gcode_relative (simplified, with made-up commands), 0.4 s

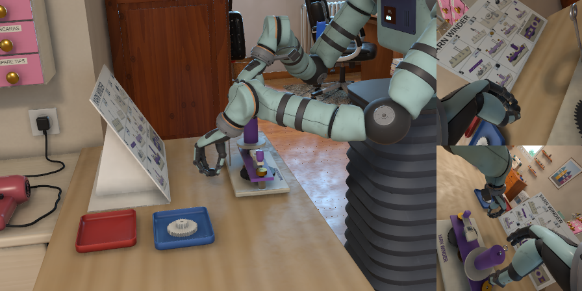R 438 -64 175, 0 0 -100, 92 40 0, 67, tips 13 -1 104, 20 79 105, 5 79 105. L 558 93 68, 0 0 -100, -93 36 0, 9, tips 13 -28 104, 21 -50 106, 5 -48 104. Base. Camera 646 1211 529, -9 -94 -34, -99 11 -6

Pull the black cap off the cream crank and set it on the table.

T1 G91 G1 X-0.3 Y6.8 Z-2.5 A-0.2 B0.1 C0.4 S66.6
T2 G91 G1 X21.4 Y8.9 Z-43.4 A0.0 B0.0 C0.0 S0.0
